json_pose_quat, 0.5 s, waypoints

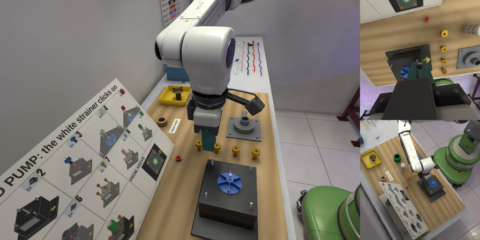R 718 135 164, 0 0 -100, -7 -100 0, 15. Base. Camera 691 446 494, 23 -74 -63, -97 -21 -10
{"arm": {"position": [0.718, 0.135, 0.164], "rotation": [0.001, 0.999, -0.036, 0.002], "gripper": 0.015}, "base": [0.000, 0.000, 0.000]}

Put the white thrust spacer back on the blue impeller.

{"arm": {"position": [0.664, 0.197, 0.162], "rotation": [0.001, 0.999, -0.036, 0.000], "gripper": 0.009}}
